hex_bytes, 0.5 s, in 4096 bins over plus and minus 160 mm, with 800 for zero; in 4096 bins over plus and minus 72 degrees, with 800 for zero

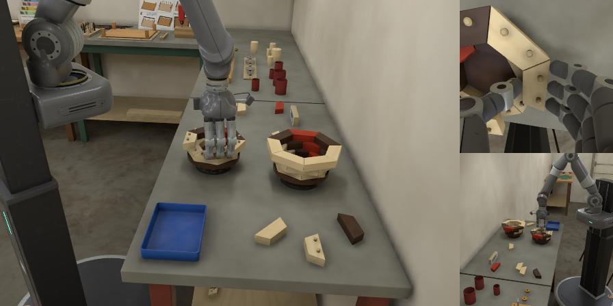R -21 509 923, 2 100 -6, 18 -6 -98, 33, tips 0 -31 175, 30 26 178, 0 26 178, -30 25 178. Base. Camera 610, 1 49 87, 100 -3 0

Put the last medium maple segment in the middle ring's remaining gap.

92CA7869F81180A6CBA1F80078F80F800889800800889800800892801800800800
